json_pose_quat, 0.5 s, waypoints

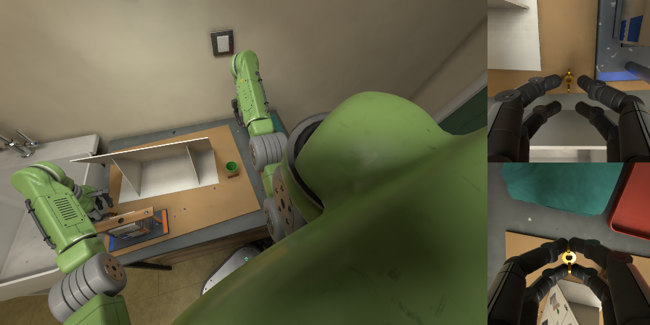R 505 -443 161, 0 0 -100, -98 20 0, 0, tips 18 -7 146, 18 7 146, -18 8 146, -18 -6 146. L 593 191 70, 0 0 -100, -88 48 1, 18, tips 18 17 146, 18 -17 146, -18 -17 146, -18 17 146. Base. Camera 86 -48 734, 39 -37 -84, -68 -73 0
{"right": {"position": [0.505, -0.443, 0.161], "rotation": [0.001, 0.632, -0.775, 0.000], "gripper": 0.000, "thumb": [0.018, -0.007, 0.146], "index": [0.018, 0.007, 0.146], "middle": [-0.018, 0.008, 0.146], "ring": [-0.018, -0.006, 0.146]}, "left": {"position": [0.593, 0.191, 0.070], "rotation": [0.001, 0.508, -0.861, -0.003], "gripper": 0.018, "thumb": [0.018, 0.017, 0.146], "index": [0.018, -0.017, 0.146], "middle": [-0.018, -0.017, 0.146], "ring": [-0.018, 0.017, 0.146]}, "base": [0.000, 0.000, 0.000]}

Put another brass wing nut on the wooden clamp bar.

{"right": {"position": [0.505, -0.443, 0.162], "thumb": [0.018, 0.003, 0.141], "index": [0.018, -0.008, 0.139], "middle": [-0.018, -0.008, 0.139], "ring": [-0.018, 0.010, 0.138]}, "left": {"position": [0.593, 0.189, 0.028], "rotation": [-0.002, 0.508, -0.862, 0.002], "thumb": [0.018, 0.017, 0.147]}}
